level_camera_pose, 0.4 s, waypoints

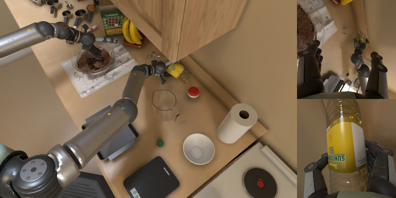R 133 951 762, 85 33 41, -35 94 -3, 64, tips 0 -41 144, 23 44 146, 0 41 146, -23 32 146. L -236 808 773, 72 67 18, 69 -72 -7, 126, tips 0 76 145, 23 -74 147, 0 -74 147, -23 -74 147. Camera 1044, -2 87 50, 100 2 0
R533738441585533541465594497064t500500500i500500500m500500500r500500500 L441702443572567518569428493126t500500500i500500500m500500500r500500500

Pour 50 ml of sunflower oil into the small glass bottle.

R534738440588528539473596492049t500528494i500480498m500483498r500488498
